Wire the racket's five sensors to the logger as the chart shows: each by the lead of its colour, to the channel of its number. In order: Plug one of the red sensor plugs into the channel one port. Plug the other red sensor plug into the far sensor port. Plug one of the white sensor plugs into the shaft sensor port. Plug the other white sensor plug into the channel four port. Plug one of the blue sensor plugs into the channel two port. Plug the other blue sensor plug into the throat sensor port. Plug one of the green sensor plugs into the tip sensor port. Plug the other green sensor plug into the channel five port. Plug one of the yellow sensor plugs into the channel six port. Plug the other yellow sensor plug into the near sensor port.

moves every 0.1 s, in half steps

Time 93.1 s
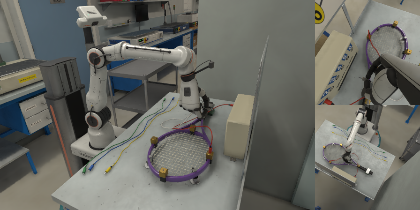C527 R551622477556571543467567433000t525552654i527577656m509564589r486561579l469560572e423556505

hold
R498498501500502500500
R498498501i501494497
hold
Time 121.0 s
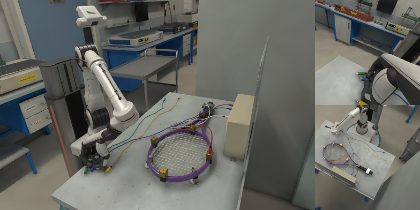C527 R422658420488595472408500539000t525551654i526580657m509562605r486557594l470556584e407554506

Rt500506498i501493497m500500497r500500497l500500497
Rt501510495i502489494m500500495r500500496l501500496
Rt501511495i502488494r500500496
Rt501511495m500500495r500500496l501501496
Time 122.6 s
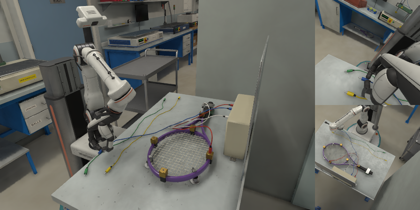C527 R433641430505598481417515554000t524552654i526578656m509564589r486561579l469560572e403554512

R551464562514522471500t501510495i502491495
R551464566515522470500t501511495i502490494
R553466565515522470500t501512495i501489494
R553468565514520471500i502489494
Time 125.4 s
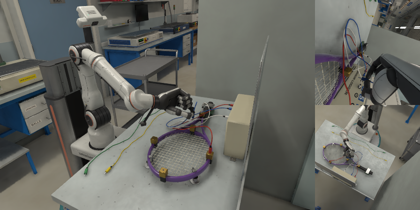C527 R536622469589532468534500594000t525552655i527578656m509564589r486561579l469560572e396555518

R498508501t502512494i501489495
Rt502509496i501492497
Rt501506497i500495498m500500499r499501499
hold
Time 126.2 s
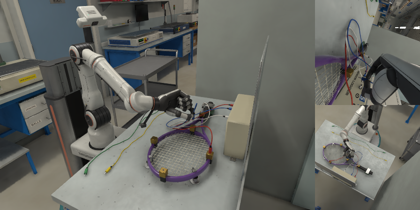C527 R536624469590531468534499594000t525552655i526578657m509564588r485561579l469560572e397555517

R497518500502500496500
R497522500502500496500
R499522498
R499518498502500499500
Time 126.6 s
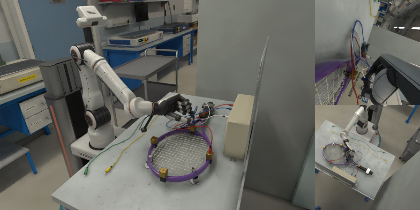C527 R536629469590529469533497594000t525552655i526578657m509564588r485561579l469560572e399554515

R498514501
R498514501
R500510500
R499506498
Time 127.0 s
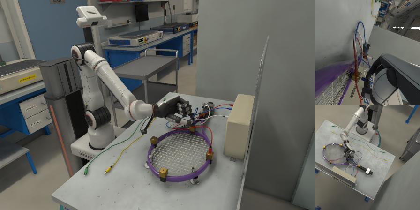C527 R536631469590529469533497594000t525552655i526578657m509564588r485561579l469560572e401554514

Rm500500501
R499504498t501507497i501493496
Rt501508497i501492496
Rt502509496i502491495
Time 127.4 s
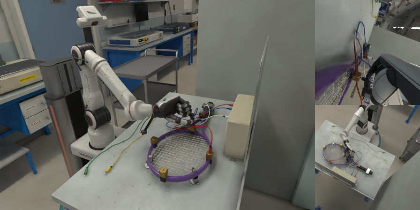C527 R536631469590529469533496594000t524552655i526578657m509564589r485561579l469560572e401554514

Rt502510495i502490495
Rt502513494i502487493r500500501
R499506498t503517491i503484490
R499512498
R498516497t503518491i503483490
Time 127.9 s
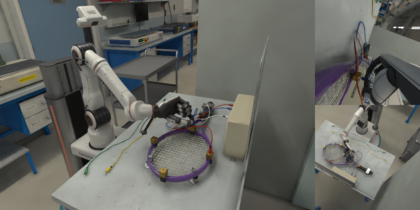C527 R536632469591529469533496594000t525553654i533578658m509564589r486561580l469560572e401554513

R497514495i498481488r500500499
R498514497i500481488
R500514500i504482489
R500518500
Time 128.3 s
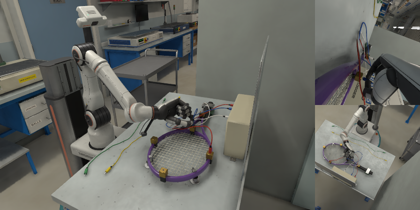C527 R535634468591529469533496594000t522554654i526578657m509564589r486561579l469560572e402554512

R499520498
hold
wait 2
R500512500
R500514500
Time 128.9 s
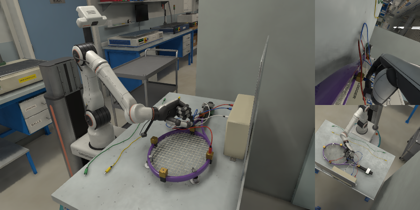C527 R535635468590529469534496594000t521554654i526578657m509564589r486561579l469560572e403554512

R500516500
R500518500
R500520500
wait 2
R500522500
R500524500
hold
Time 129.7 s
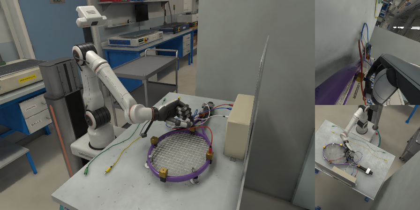C527 R535635468591529469534496594000t521554654i526578657m509564589r486561579l469560572e403554512

hold
R500508500t506515493i504484491m500500501r500500501l501499501
R500496500t505506497i502494495m499501505r500498506l501498505
R500496500t503495500i496505497m499497511r500497512l501497509
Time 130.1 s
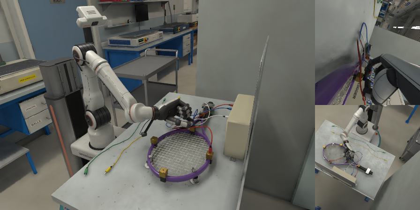C527 R535635468590530469534496594000t523554654i532579658m509564593r486559583l469558575e402554512

R499498498t502492501i490509498m500499509r500499508l501498507
Rt501491502i495510501m500500508r500500503l500499503
Rt500495501i498506501m500499505r500500503l500500502
Ri499501500m500499505r500499504l500500502
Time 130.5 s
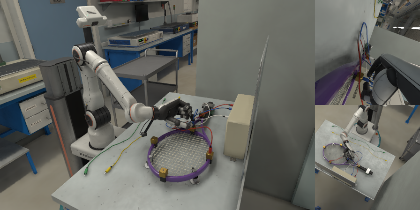C527 R535634468590529469533497594010t524545655i525589657m509563603r486558590l469556581e402554512

R497498500r500500503l501500502
R490496502r500499502l501500502
R477492506
R456486514l500499502
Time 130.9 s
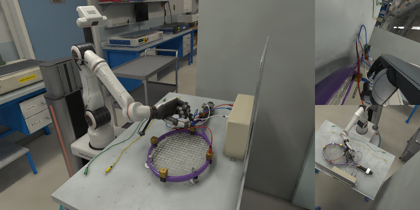C527 R532633469590529469533497594010t524545655i525589657m509562605r486557594l470556584e400554514

R439478514500498500500
R423468488497490500500
R413464456497482502500
R409472429495474503500
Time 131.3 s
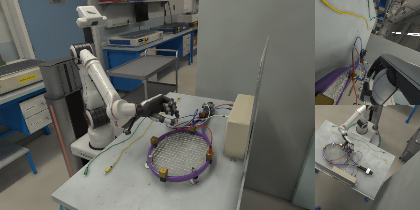C527 R514626465593528477524499597009t524545655i525589657m509562605r486557594l469555585e395555523

R408484418495470506500
R404496418494466509500
R401502428492464510500
R400506434489464515500
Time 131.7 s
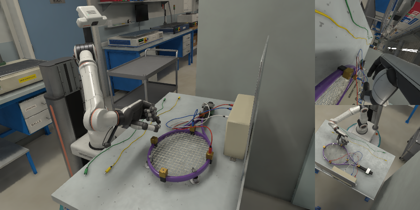C527 R492625450595533500498505600009t524545655i525589657m509562605r486557594l469555585e404554509

R399508439487464519500
R401508445484464523500
R401510450482464527500
R403510456477464530500
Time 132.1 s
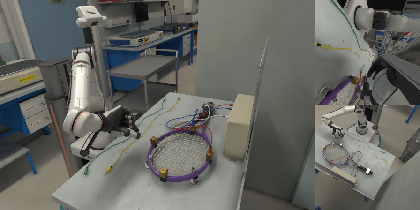C527 R469628440585549520469515594009t525545655i525589657m509562605r486557594l469555585e407556496

R405510462472464534500
R408510467468466535500
R413512473465466534500
R420512480464468535500
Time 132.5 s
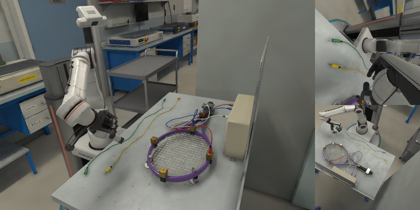C527 R448632434564573524442526578009t525545655i525589657m509562605r486557594l469555585e407556495

R426510486464470535500
R432512489462468534500
R435514492461468532500
R441514495460468530500
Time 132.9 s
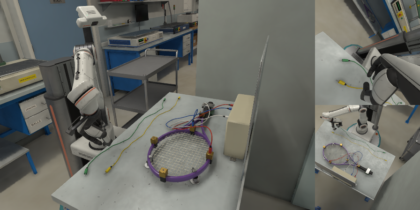C527 R434635431544589515423529557009t525545655i525589657m509562605r486557594l469555585e405554506

R443514499460468530500
R447516501460468530500
R451518500460468530500
R456518499463466531500
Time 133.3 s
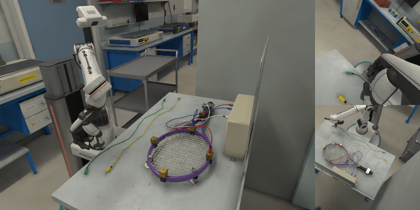C527 R420640430521598493405522524009t525545655i525589657m509562605r486557594l469555585e399555523

R460520499466468529500
R471522496471470525500
R481522494476476522500
R490522490483480517500
